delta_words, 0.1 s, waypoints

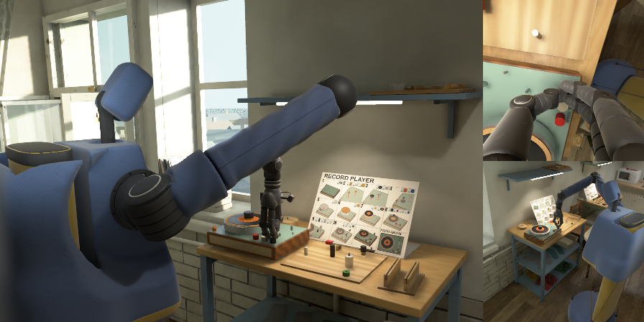R 103 525 1592, -1 100 -1, -53 -1 -85, 0, tips 0 -5 174, 15 3 174, -15 12 179. Base. Camera 623, 0 15 99, 100 3 0

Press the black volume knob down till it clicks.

R right 1 down 3 near 1 tipaway 0t500537473i500473484m500465479 B500500501
